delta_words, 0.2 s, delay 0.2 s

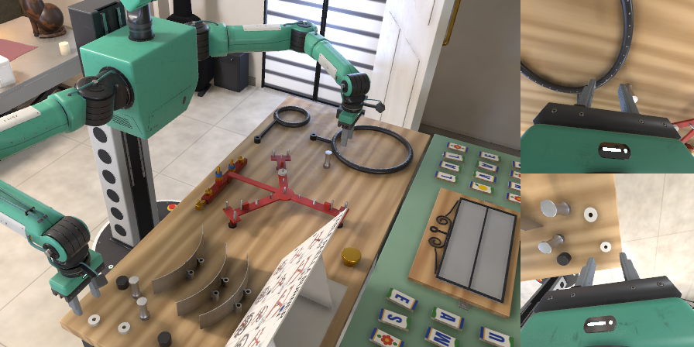R -374 922 677, 0 100 0, -47 0 -88, 46. L 326 915 1362, 0 100 0, -48 0 -88, 44. Base. Camera 1006, 2 62 78, 100 -3 0

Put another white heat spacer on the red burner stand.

R right 4 down 50 away 4 tipleft 1 L right 0 B500500500
